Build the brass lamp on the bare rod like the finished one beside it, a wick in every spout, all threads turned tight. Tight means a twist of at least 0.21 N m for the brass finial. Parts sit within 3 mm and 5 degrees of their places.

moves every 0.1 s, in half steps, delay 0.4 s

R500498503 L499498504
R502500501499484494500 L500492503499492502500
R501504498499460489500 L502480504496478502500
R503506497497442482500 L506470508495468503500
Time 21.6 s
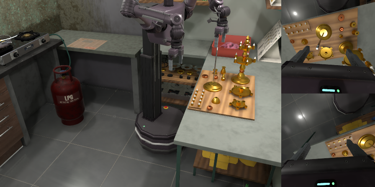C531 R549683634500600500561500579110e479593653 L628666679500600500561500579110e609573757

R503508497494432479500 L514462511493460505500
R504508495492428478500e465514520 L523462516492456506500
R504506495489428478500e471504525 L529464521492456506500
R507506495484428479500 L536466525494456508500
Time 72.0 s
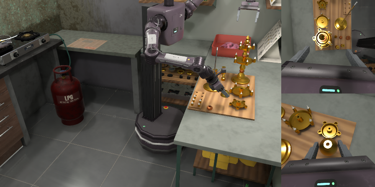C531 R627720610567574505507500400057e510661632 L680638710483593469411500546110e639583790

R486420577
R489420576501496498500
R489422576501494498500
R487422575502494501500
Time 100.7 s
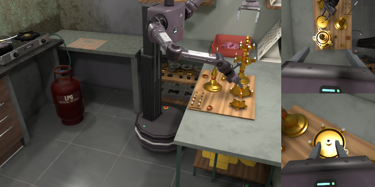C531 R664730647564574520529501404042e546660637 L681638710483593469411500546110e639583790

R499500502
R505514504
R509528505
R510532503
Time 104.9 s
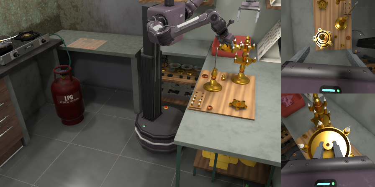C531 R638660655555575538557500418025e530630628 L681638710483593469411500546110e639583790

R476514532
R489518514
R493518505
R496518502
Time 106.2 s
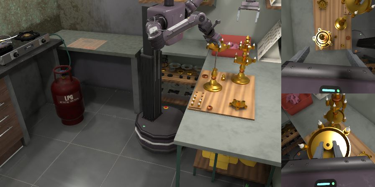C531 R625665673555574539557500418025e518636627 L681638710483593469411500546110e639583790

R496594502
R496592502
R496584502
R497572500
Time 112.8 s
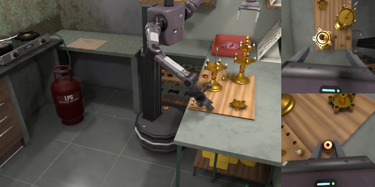C531 R604741603559574532548500412035e513655630 L681638710483593469411500546110e639584790

R528408560
R530410561
R530410564
R529410565
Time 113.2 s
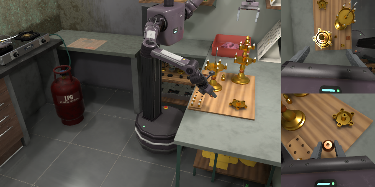C531 R608722611559575532548500412035e506649629 L680638710483593469411500546110e639583790

R529412568
R530414571
R528418573
R527418574
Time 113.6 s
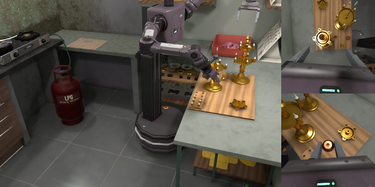C531 R615702624559575532548500412035e503644629 L681638710483593469411500546110e639584790

R526420576
R525424580
R522430586
R521434590
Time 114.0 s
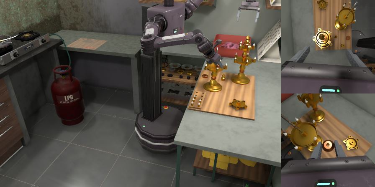C531 R621684639559575532548500412035e506641628 L681638710483593469411500546110e639584790

R515448595501500498500
R509464596
R502482582e533486504
R497498560e522492502
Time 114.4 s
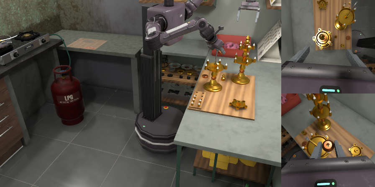C531 R627668657558575532548500412035e514637627 L681638710483593469411500546110e639584790

R496502530e510500500
Re506506499
hold
hold
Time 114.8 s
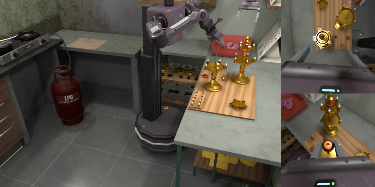C531 R629662676559574532548500412035e522634627 L681638710483593468411500546110e639583790

hold
hold
hold
R496498502
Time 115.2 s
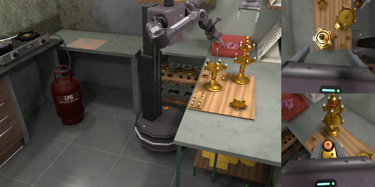C531 R629662678559574532548500412035e524634627 L681638710483593469411500546110e639584790

hold
hold
hold
R487496487
R479494475
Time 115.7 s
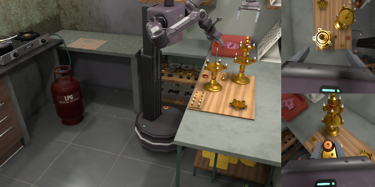C531 R629662678559574532548500412035e523634627 L681638710483593468411500546110e639584790

R478500477
R484510484
R492516494
R497518500
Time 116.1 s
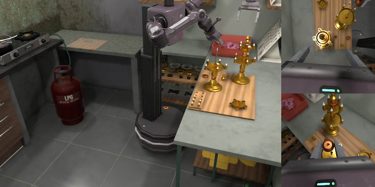C531 R627662676559574532548500412035e522634627 L681638710483593468411500546110e639584790

R499518502
R499516502
hold
R497502503
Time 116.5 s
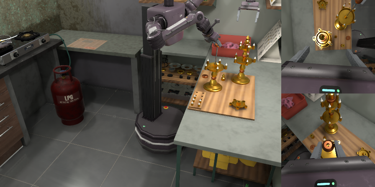C531 R625665673559574532548500412035e517635627 L680638710483593469411500546110e639584790

hold
hold
R499516502
R497540500
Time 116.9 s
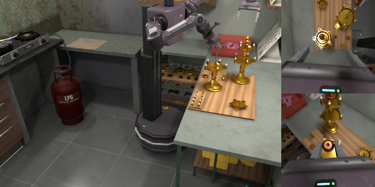C531 R625668673559574532548500412035e517637627 L681638710483593469411500546110e639584790

R497568500
R497584500
R497586500
R499578502
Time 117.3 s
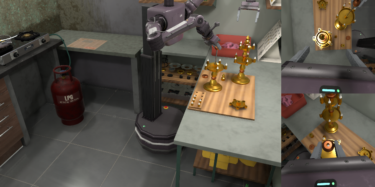C531 R625671673559574532548500412035e516637627 L681638710483593468411500546110e639584790

R497558503
R497536503498500499513
R497518503
R497508500
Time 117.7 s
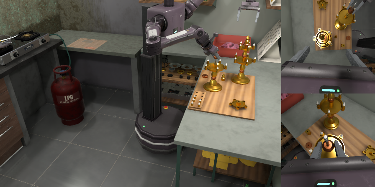C531 R625689673559574532548500412035e514644627 L681638710483593469411500546110e639584790

hold
hold
R499498502
hold
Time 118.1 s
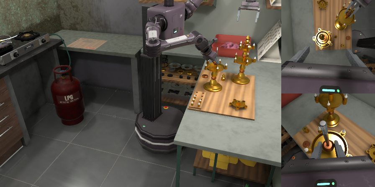C531 R625696673559574532548500412035e512648628 L681638710483593469411500546110e639584790

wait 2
R485482496
R472466490
R461452488500498500500e469472500
R453446497501496498503
R458454520503492497500
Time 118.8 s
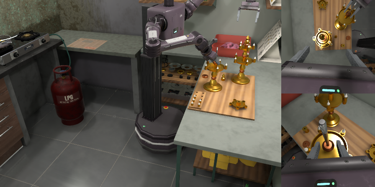C531 R625696673559574532548500412048e512648628 L681638710483593469411500546110e639584790

R469470544504488495500
R481488573505486494500
R492506595505488494500
R503524603504490493500
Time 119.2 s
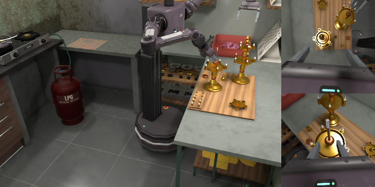C531 R617687671559573533549500413048e504643628 L681638710483593469411500546110e639583790

R511534603505492491500
R516542596506498492500
R520550592505500494500e563544505
R526558584504502495500
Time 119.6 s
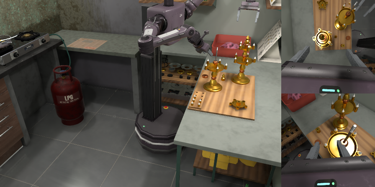C531 R612684685559570541557500418051e503643629 L680638710483593469411500546110e639583790

R530564577504506495500
R534570569504508493500
R537574562504510493500
R542580550502510494500
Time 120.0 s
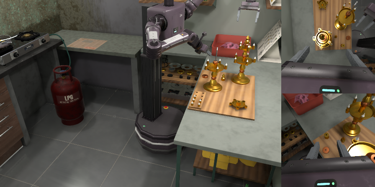C531 R616694706561565545559500419051e515652629 L681638710483593469411500546110e639583790

R545584537502510494500
R547586521502510494500
R548584508502510494500
R538568498502506494500
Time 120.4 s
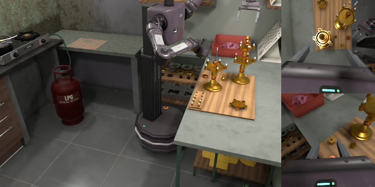C531 R624709722566561543555500416051e527667635 L681638710483593469411500546110e639583790

R526546490
R513522490
R502506494501500498500
R498500499
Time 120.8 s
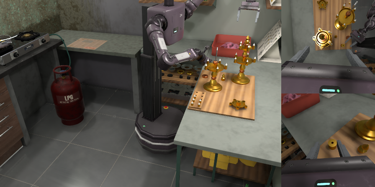C531 R635727728571558540548500413051e533679643 L681638710483593468411500546110e639583790

hold
R500502500
R507516504
R514532509
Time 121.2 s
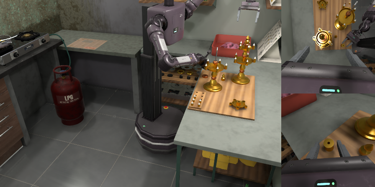C531 R639733727573556540548500412051e534681645 L681638710483593468411500546110e639583790

R515536510
R514534509500500500460
R509522505500502500460
R503508503500500500460
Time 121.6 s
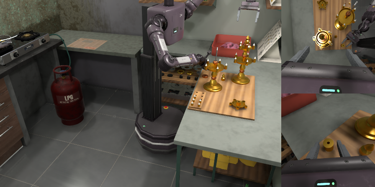C531 R640735727573556540548500412051e535682646 L681638710483593468411500546110e639583790

R497502500
hold
R497498500498500499461
hold
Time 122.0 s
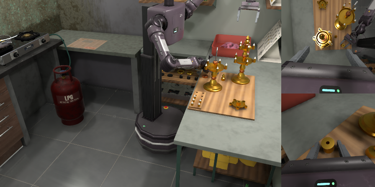C531 R643742729573556539547500412051e538685650 L681638710483593468411500546110e639583790

hold
hold
hold
hold
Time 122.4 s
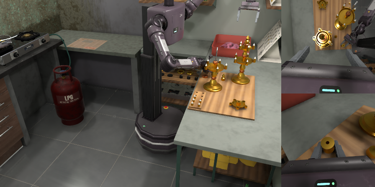C531 R643743729573556539548500412034e538685650 L681638710483593468411500546110e639583790

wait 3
R498498499
hold
R497498497
hold
hold
R497476500500502500500
R495452496
R489424485500506500500
R479406478501512498500
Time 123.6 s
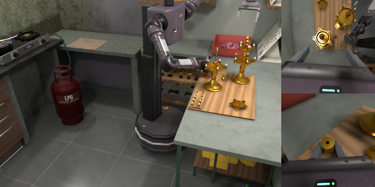C531 R643743728573556539548499412034e538685650 L681638710483593468411500546110e639583790

R474398468501514498500e481462463
R471400463500512500500e479458462
R472400456500508500500
R471402453500506500500
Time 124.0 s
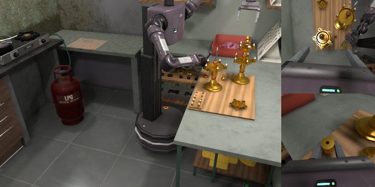C531 R642733727574556537546500411034e537682647 L681638711483593468411500546110e639583790

R471404450
R469404446
R471406445500498500500
R471408445500494500500
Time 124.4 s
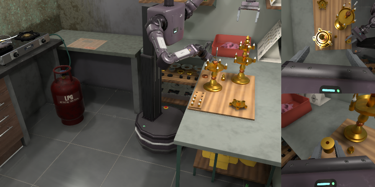C531 R636711719577556531538500407034e531674639 L681638710483593468411500546110e639583790

R470410442500490500500
R469410440500488500500
R467412442502488501500
R468418445502490501500
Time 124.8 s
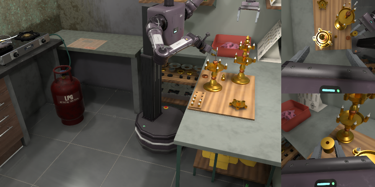C531 R630691708577556530537500407034e524661632 L681638710483593468411500546110e639583790

R472434456500492500500
R479452469
R489472485
hold
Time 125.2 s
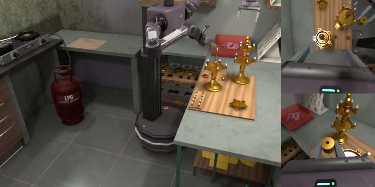C531 R623672695574556536544500410034e511648628 L681638710483593468411500546110e639583790

R500498500
hold
R498498499
R504498485
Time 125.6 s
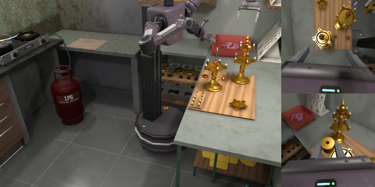C531 R618661688573556539547500412034e504643628 L680638710483593469411500546110e639583790

R514496467
R522494448
R526494441e504492498
R521502450e506498499
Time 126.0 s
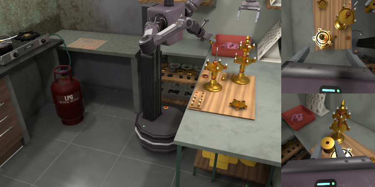C531 R619661687573556539547500412034e504643628 L681638710483593469411500546110e639583790

R513508469e506506499
R505516488e500504500
R498518499e500504500
R496516502e499508502
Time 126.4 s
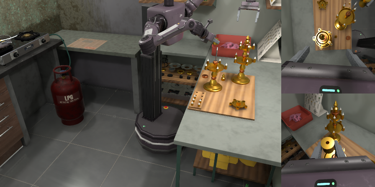C531 R623661677573556539548500412034e504642628 L681638710483593469411500546110e639584790

R497516503e499510502
R499510502
hold
hold
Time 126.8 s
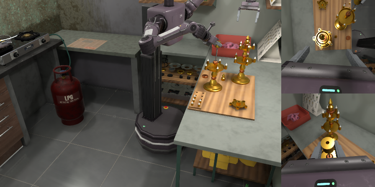C531 R625664672573556539547500412034e504643628 L681638710483593469411500546110e639584790

hold
hold
hold
R499498504
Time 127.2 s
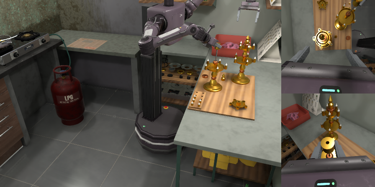C531 R625667672573556539547500412034e503644629 L681638710483593469411500546110e639583790

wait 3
R497522503
R497550503
R497576500
R497588500
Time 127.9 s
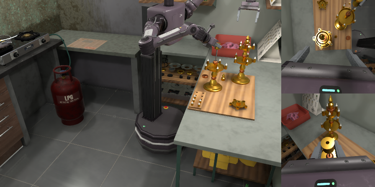C531 R625667673573556539547500412034e503644629 L681638710483593469411500546110e639583790

R497574503
R499548502500500500514
R499522502
R497508503
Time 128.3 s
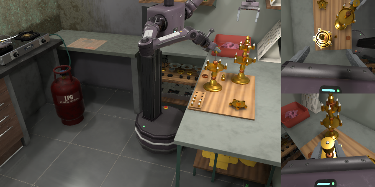C531 R625677673573556539547500412034e502647629 L681638710483593468411500546110e639583790

R499500502
hold
hold
hold
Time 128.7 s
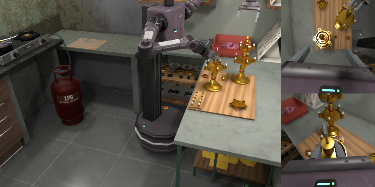C531 R625689673573556539548500412034e501651630 L681638710483593469411500546110e639583790

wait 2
R482486493
R466476485
R461472481
R466476475500500500496
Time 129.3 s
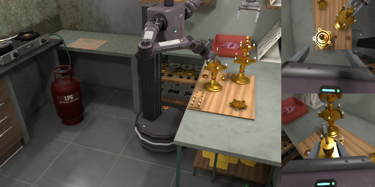C531 R625689673573556539547500412048e501651630 L681638710483593469411500546110e639583790

R479494454499502502500
R492514431500506503494
R506532417499508504500
R517546410499508504500
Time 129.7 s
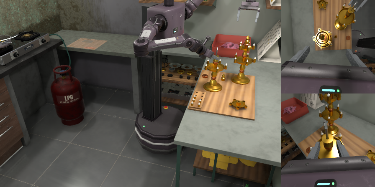C531 R619685669573556539547500412048e494647631 L680638710483593469411500546110e639583790

R526556412498510506500
R530560416496512505500
R538562422496512505500
R543564426498512506500e559522492
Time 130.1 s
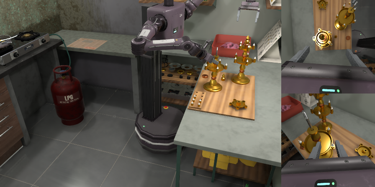C531 R618689653573558536544500410042e491646632 L681638710483593469411500546110e639583790

R547566430496514505500
R548568433496514505500
R548572439499514504500
R553570442497514503500
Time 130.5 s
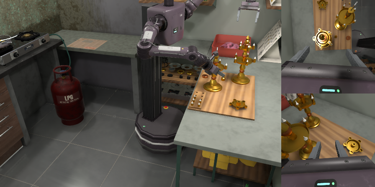C531 R626703634573561529536501407042e499651631 L680638710484593469411500546110e639583790

R553572445496514505500
R549568450496512505500
R540552461497510503500
R527534473499508502500
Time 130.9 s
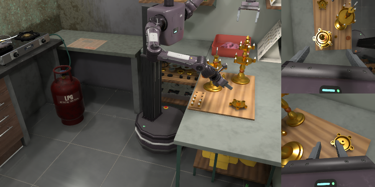C531 R637719619574564521527501404042e513656630 L681638710484593469411500546110e639584790

R513516487
hold
hold
hold
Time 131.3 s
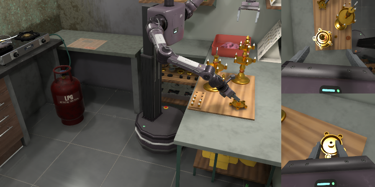C531 R647732609573567515519501402042e530662633 L681638710483593469411500546110e639584790

R506514502
R512528505
R513532506
R512528505499500502460
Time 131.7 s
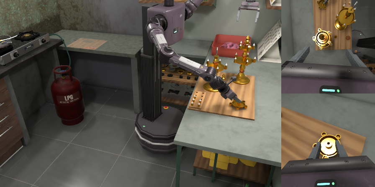C531 R648734608573567514518500402042e533662634 L680638710483593468411500546110e639583790

R506518505500500500460
R502506504498500499460
hold
hold
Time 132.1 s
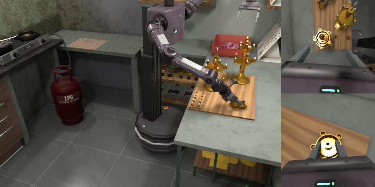C531 R651740608573567514518500402042e538664636 L681638710483593469411500546110e639584790

R497498500500502500469
hold
hold
R497498503
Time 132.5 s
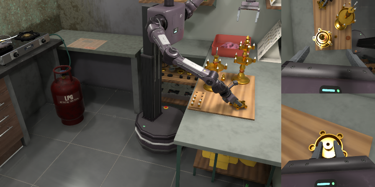C531 R651742609573567513518500402026e540665637 L681638710483593469411500546110e639583790

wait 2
R496476505500498500500
R496450507
R495420519501496498500
R488404537500492500500
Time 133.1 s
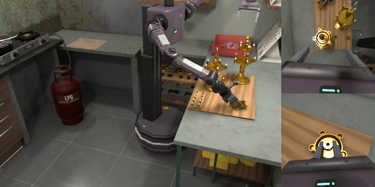C531 R651742608573567513518500402025e540666637 L681638710483593469411500546110e639583790

R485396547500488500500
R484398554501486498500
R483404561501484498500
R481404564500484500500
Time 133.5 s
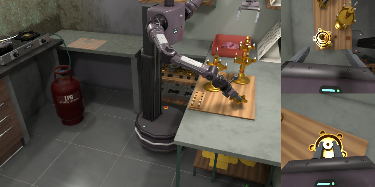C531 R651730611573567515520500402025e535662634 L681638710483593469411500546110e639583790

R479406566500484500500
R481406567500486500500
R481408567500486500500
R480408569501486498500
